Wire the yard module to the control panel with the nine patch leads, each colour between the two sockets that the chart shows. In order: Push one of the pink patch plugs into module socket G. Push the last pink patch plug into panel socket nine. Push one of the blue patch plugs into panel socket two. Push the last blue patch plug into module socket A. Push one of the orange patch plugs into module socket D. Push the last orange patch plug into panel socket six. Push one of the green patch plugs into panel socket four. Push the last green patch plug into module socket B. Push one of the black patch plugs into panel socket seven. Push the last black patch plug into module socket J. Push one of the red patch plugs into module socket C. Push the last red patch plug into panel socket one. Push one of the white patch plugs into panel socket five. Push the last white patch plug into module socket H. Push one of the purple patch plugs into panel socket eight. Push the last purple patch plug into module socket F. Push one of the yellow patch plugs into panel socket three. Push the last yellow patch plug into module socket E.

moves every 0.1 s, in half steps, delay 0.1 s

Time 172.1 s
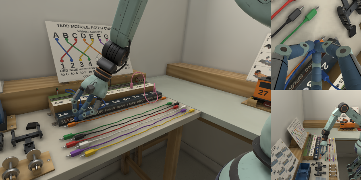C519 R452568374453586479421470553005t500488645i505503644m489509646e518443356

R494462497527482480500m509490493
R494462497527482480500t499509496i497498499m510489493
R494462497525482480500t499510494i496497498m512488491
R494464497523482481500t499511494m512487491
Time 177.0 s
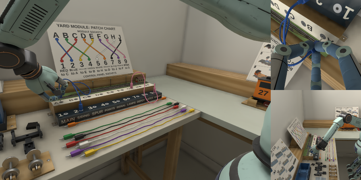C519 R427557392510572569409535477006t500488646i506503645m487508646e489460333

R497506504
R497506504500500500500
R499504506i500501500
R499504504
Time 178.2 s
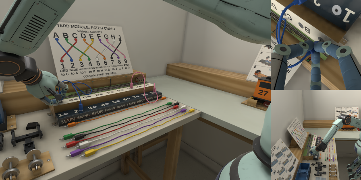C519 R427561393511570571410537478005t500487646i505503644m487507645e488464333

Rt499510495i494497496m511492494
hold
R502506502t499509495
R502508502t499509495i495497497
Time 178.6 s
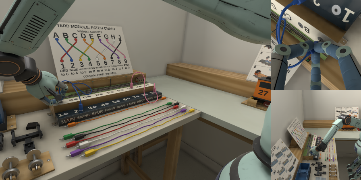C519 R427561393511570570410537478005t500488645i504502643m488507645e487465333

R502510502
hold
R502506502
hold
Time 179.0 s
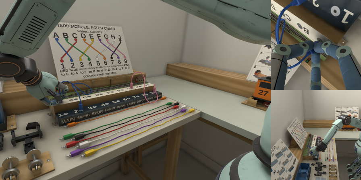C519 R427561393511570570410537477004t500488645i504502643m488507645e487465333

hold
R500504502t500506497i497498498m507495496
R500500500496500499500t500501499i499500499m502499499
R502494502486500502500t500498500i501501500m499501500
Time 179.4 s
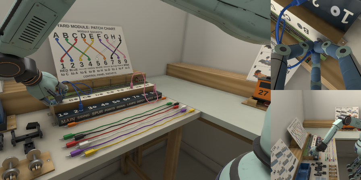C519 R427561393511571570410537477005t500487645i503502643m487508646e487465333

R503490509473500504500t500498500i502501500m498501500
R502486510467500505500
R498486510465500507500
R499488508465500507500
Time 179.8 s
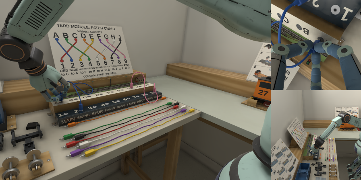C519 R427559394509585552409528470009t500485645i505503643m486509646e492460338

R500486510465500507500
R502488510465500505500t500501500m502499500
R500488510465500505500
R500490510465500507500
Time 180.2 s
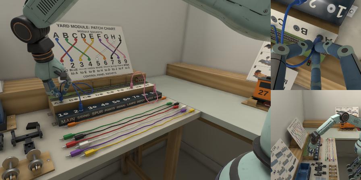C519 R427557396505595531408517465009t500486645i506503643m486508646e495459343

R503492509465500505500t500502501i506504504m502498501
R503494507465500505500t500502501m502498501
R501496506469500505500t500503501m503498501
R499500504481500503500t500501500i499499500m502499499
